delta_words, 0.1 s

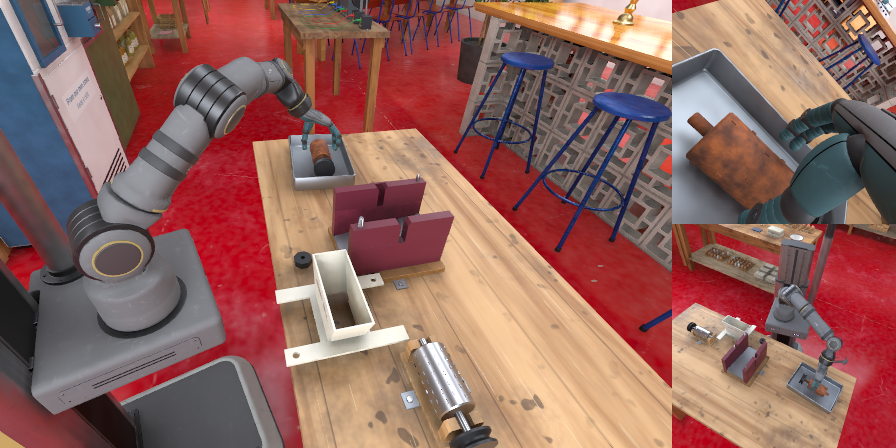R -27 452 872, 0 100 0, 99 0 17, 69, tips 13 -1 104, 18 80 105, 3 80 105. Camera 516, 3 64 77, 100 -4 0

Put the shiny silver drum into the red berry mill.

R right 3 up 69 near 12 tipaway 0 open 1t500500500i500500500m500500500
